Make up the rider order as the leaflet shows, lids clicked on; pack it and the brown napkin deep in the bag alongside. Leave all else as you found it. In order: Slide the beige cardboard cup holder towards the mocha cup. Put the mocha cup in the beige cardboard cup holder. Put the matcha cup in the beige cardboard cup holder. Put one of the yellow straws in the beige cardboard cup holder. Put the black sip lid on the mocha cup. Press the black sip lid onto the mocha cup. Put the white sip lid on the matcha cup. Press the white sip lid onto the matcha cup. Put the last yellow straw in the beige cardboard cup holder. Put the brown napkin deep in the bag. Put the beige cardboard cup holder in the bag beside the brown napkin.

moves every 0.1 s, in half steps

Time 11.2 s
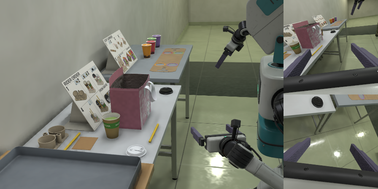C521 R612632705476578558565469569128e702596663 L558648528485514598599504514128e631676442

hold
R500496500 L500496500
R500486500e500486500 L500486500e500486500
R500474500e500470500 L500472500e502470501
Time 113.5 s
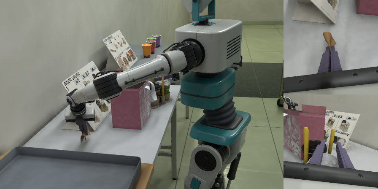C521 R510660722408507462462500593035e627633701 L424683600499588548600500503003e466596513

R533474515 L542412501504512500500
R549464520 L556398503504508500500e522460455
R551460521502496494500 L563390505504502498500e525458454
R537474512512486474500 L567388510501494498500
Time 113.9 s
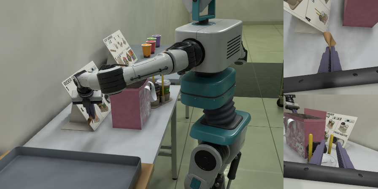C521 R520652726409512460460500592035e634626703 L436661600499587550600501500003e471587503

R521492501524474456500 L570392514497490498500
R510500495531470444500 L565398521492490497500
R509502494536468440500e457440548 L563406531491494496500
R508494495542470442500e446466536 L561416542485500497500
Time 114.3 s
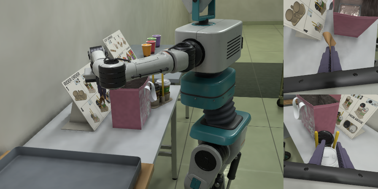C521 R522652724434556450440500580035e630609715 L450639605497589545600500507003e472582501

R507484497546474444500e434480531 L559424552482508498500
R507470497546478447500e427482529 L556438567479516499500
R506456499547480449500e416480527 L555450581479522499500
R503456502541486460500e427476522 L553464594481524500500
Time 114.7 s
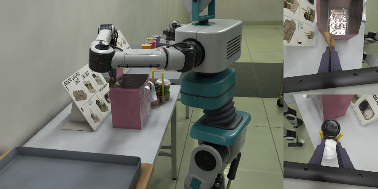C521 R524644724470590468428500569035e615604721 L462626620502595530600500494003e462573522

R503464502529492474500 L550476604484526502500e474462640
R503480502516496486500 L549488613489524502500e488468640
L547496619492518502500e502476637
R500500500 L542504615496512502500
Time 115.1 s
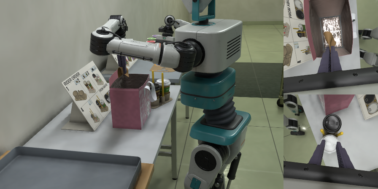C521 R524641724479595477426500567035e607601723 L472624641505598521598499479003e459566553

L538508608499508502500
R499498497500500500500 L529510583
R498500499 L520508558
L510506533
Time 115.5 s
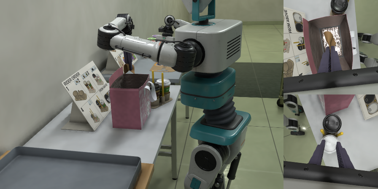C521 R524641724479595477426500567035e607602723 L479625661505598520597500476003e463566573

hold
hold
hold
L500500500500502500500
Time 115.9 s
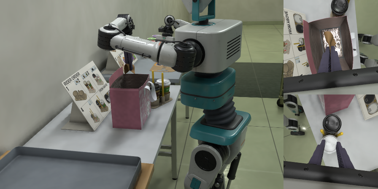C521 R524641724479595477426500567035e607602723 L479626661505598520597500476003e464566574

hold
R500500500500500500540 L500508500
R500500500500500500540 L498526499
R500500500500500500540 L498542499500498500500
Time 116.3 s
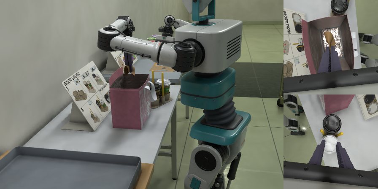C521 R524641724479595477426500567035e607602723 L479629661505598520597500476003e463568574

R500500500500500500540 L501550498
R501506498500500500540 L501556498
R498522496500500500540 L501560498
R493542493500498500540 L500570500
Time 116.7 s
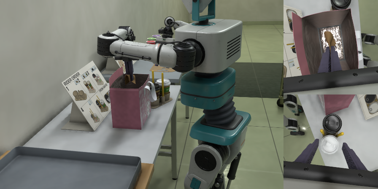C521 R524644724479595477426500567075e608602723 L479642661505598520597500476003e462573574

R490558489500498500540 L500586500
R489568488500500500540 L500600500
R489572488500500500520 L500606500
R489574488 L500608500
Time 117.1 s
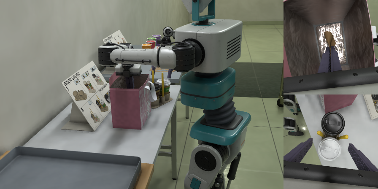C521 R522659721480595477425501567115e608607721 L479664661505598520597500476003e462584575

R489574488 L500606500e506546509
R489574488 L498600499e508544510
R489570488 L500584500
R489564488 L500566500
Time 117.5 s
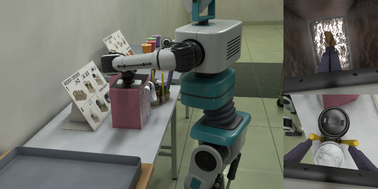C521 R519675718480595477425501567116e606613719 L479684661505598520597500476003e464595577

R490562489 L500546500
R492558490 L500536500
R493546493 L500530500
R496534495 L501524498
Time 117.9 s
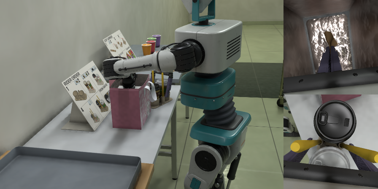C521 R517686716480595477425501567116e605618717 L479692661505598520597500476003e465600578

R496526495 L500512500
R498518496
R498510499
hold
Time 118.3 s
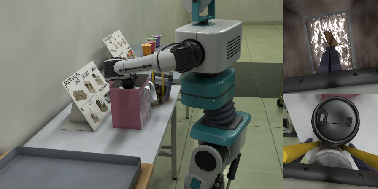C521 R517690716480595477425500567116e604619717 L479693661505598520597500476003e466600578

hold
hold
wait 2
L499500497
hold
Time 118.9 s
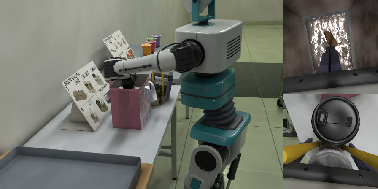C521 R517690716480595477425500567116e604619716 L479693661505598520597500476003e466600578

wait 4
R500500500500500500469 L500502500500500500540
L500502500500500500540
L500500500500500500540
L502500501500500500540
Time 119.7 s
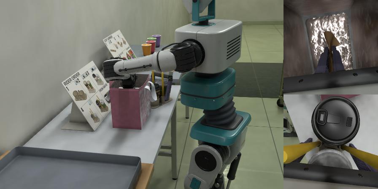C521 R517690716480595477425500567116e604619717 L479693661505598520597500477022e466600578

L500500500500500500540
L500500500500500500540
L500500500500500500540
L500500500500500500540
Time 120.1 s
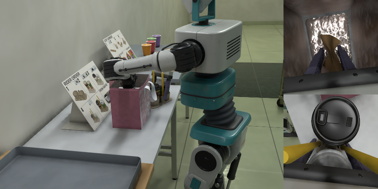C521 R517690716480595477425500567091e604619717 L479693661505598520597500477043e466600578

R500500500500500500493 L500500500500500500540
R500500500500500500504 L500500500500500500539
hold
hold
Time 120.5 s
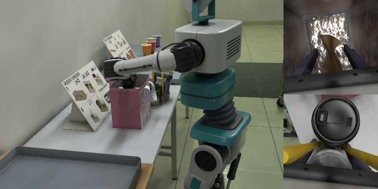C521 R517690716480595477425500567091e604619717 L479693661505598520597500477083e466600578

hold
hold
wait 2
L500474500
R500498500 L500448500
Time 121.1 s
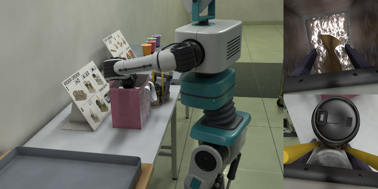C521 R517690716480595477425500567091e604619717 L479691661505598520597500476090e465599577

R500484500 L499428502
R500466500 L500422500
R497440501 L500416500
R503418499501498503500 L501416498
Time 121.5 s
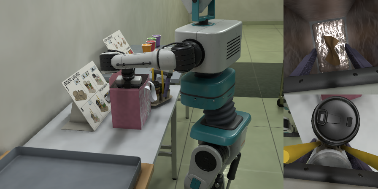C521 R517684716480595477426501567091e604617718 L479675661505598520597500477090e463591575

R509406497501494503500 L500416500
R518406490500492500500 L500416500
R529406481498490499500 L500418500
R538406475498486499500 L500418500
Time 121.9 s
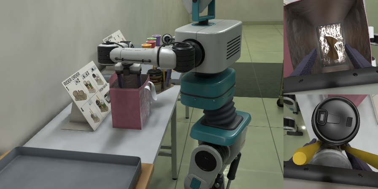C521 R521664713481595476422500563091e608610720 L479656661505598520597500477090e462582574

R543408466500482500500 L501416498
R542412458500480500500 L501418498
R533418452497478501500 L504422493506504499500e498462482
R522424448497478501500 L507428485512512496500e491470459
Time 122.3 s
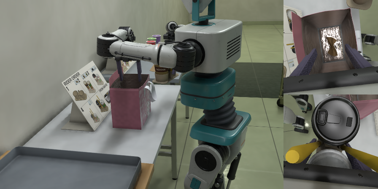C521 R529645705484595474414500550091e612603722 L479638660505597522597500475090e462573572

R506432442500480500500 L516438468528528490500
R493438438498480499500e452490507 L525450447542542482500
R475442436498480499500e441472510 L530462424549548477500
R460448436500484500500e432466509 L531474408546548473500
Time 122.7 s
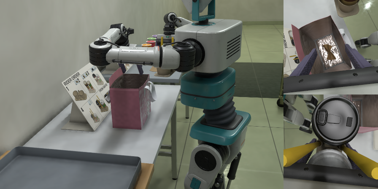C521 R528632692489595471407500537091e603599724 L484627649525587543587500450090e457578546

R449454436500486500500e421468504 L526490390536540473500
R437460435497488501500e416466498 L516506377523528479500
R426468438499492502500e411468490 L499524369507510493500
R420476439499494502500e408476481 L483542368490490505500
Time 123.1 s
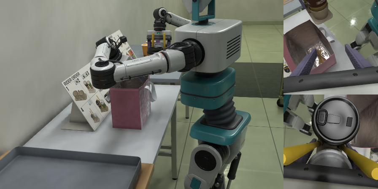C521 R515624678492595471404500528091e584592723 L487627624544573552575501434090e464587515

R417484441499494502500e404486471 L470556373472472518500
R412492445e407492464 L460564379458460525500
R407498449501498503500e407490456 L456562391450454525500
R407502452501496503500e414488452 L461554406451454521500
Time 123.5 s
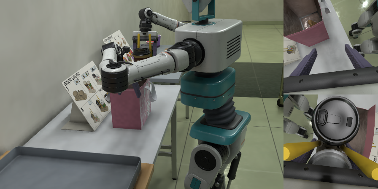C521 R496623666493595470403501525091e562589715 L479640598519590539590500456090e475584498

R418508461e429492454 L470538433460462514500
R431506470 L480522461472474510500
R449506479499500502500 L493512481485488505500
R464502486 L499502494
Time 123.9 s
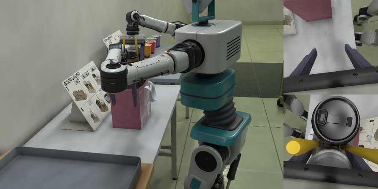C521 R480625659494595470403501523091e549587706 L474645588505598521597500476090e474584499

R483500494
R497498498
hold
hold
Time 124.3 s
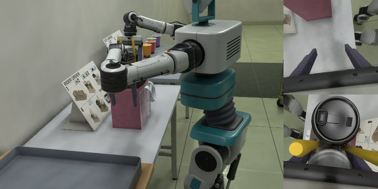C521 R478626658493595470403500523091e548588705 L474645588505598521597500476090e473584499

R500514500
R500538500
R502564501
R500578500
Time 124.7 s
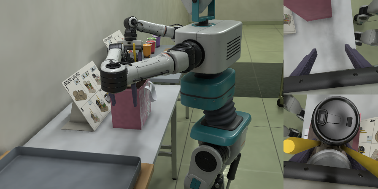C521 R478634658493595470403500523091e549592706 L474645588505598521597500476090e473584499

R500590500
R500598500
R502602501
R502602501
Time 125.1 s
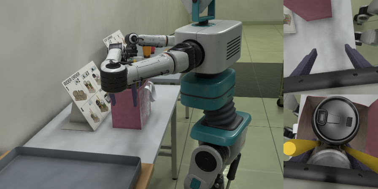C521 R478656658493595470403500523091e552603705 L474645588505598521597500476090e473584499

R500598500
R500594500
R500582500
R500564500
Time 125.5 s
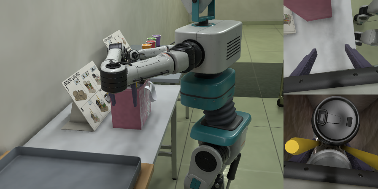C521 R478678658493595470403500523091e554612703 L474645588505598521597500476090e473584499

R500544500
R502530501
R501526498
R500524500
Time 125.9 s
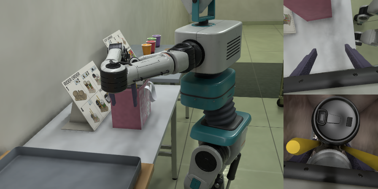C521 R478687658493595470403500523091e554616701 L474645588505598521597500476090e473584499

R500512500
hold
hold
R502500501
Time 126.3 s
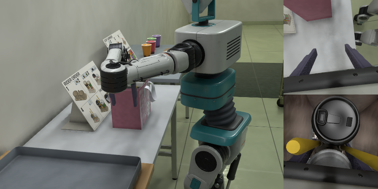C521 R478689658493595470403500523091e554617701 L474645588505598521597500476090e473584499

R500502500
hold
hold
hold
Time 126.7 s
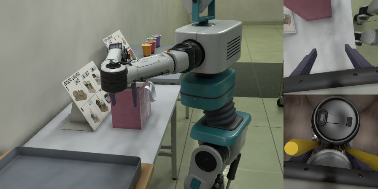C521 R478689658493595470403500523091e554617700 L474645588505598521597500476090e473584499

R500496500
hold
hold
hold
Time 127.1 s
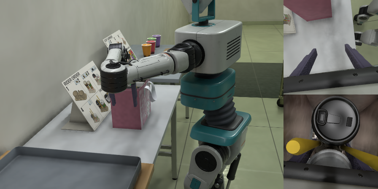C521 R478689658493595470403500523091e554617700 L474645588505598521597500476090e473584499

R500496500
hold
hold
hold
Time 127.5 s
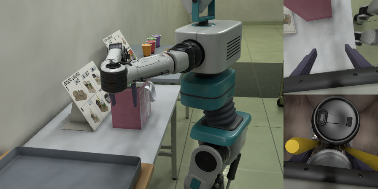C521 R478689658493595470403500523091e554617700 L474645588505598521597500476090e473584499

R500500500500500500513
hold
hold
hold
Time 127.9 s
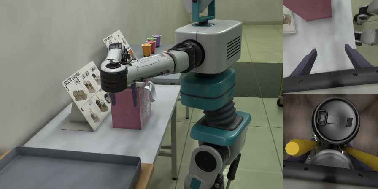C521 R478689658493595470403500523104e554617700 L474645588505598521597500476090e473584499

hold
hold
hold
hold
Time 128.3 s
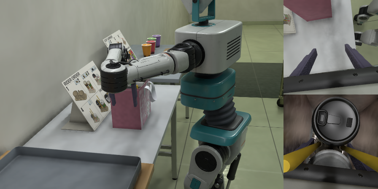C521 R478689658493595470403500523104e554617700 L474645588505598521597500476090e473584499

R500496500
R500478500
R500454500
R502436501
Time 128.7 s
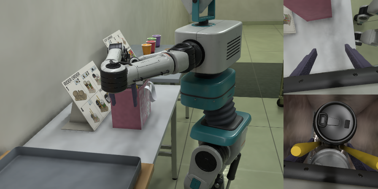C521 R478684658493595470403500523104e554615702 L474645588505598521597500476090e473584499

R503424499
R501420498
R500420500
R500420500
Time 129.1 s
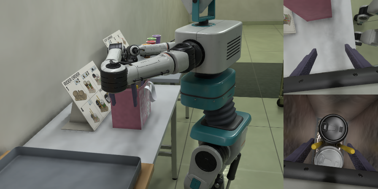C521 R478667658493595470403500523104e553607705 L474645588505598521597500476090e473584499

R498420499
R498420499
R501420498
R500420500
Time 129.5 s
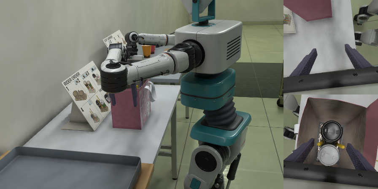C521 R478649658493595470403500523104e551599706 L474645588505598521597500476090e473584499

R500424500
R502434501
R508448503497498501500
R531464508494498501500
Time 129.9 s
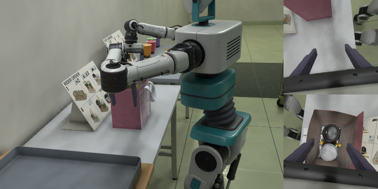C521 R479635658493595470403500523104e550592706 L474645588505598521597500476090e473584499

R558478516492498502500
R590486527489496502500
R616492534487494501500
R630500542487494501500 L500500500
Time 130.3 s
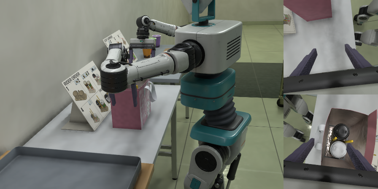C521 R497631663491592463402499521104e567595717 L474645588505598521597500476090e473584499

R632508547
R626520553499500497500
R616532556508504495500
R601546561513506494500
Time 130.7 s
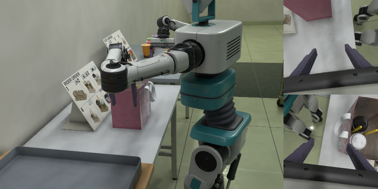C521 R524635674491592462402499521104e597597724 L474645588505598521597500476090e474584499

R587554561516506494500
R565548547510504495500
R543534530
R521518516
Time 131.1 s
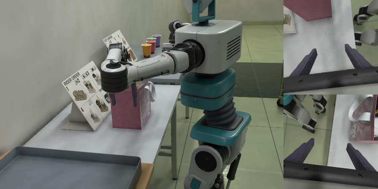C521 R539645684492595470403499524104e616595723 L474645588505598521597500476090e474584499

R507506504501500498500
hold
hold
hold
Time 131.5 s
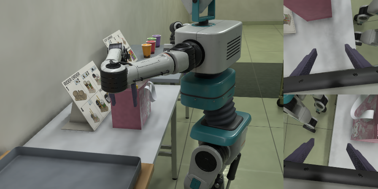C521 R540645685492595470403500524104e616595723 L474645588505598521597500476090e473584499

hold
hold
hold
hold
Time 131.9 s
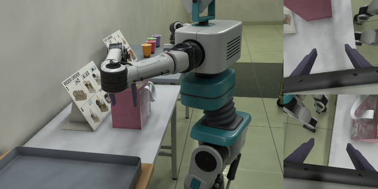C521 R539645685492595470403500524104e616595723 L474645588505598521597500476090e473584499

hold
hold
hold
hold
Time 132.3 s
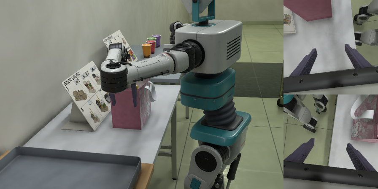C521 R539645685492595470403500524104e616595723 L474645588505598521597500476090e473584499

done
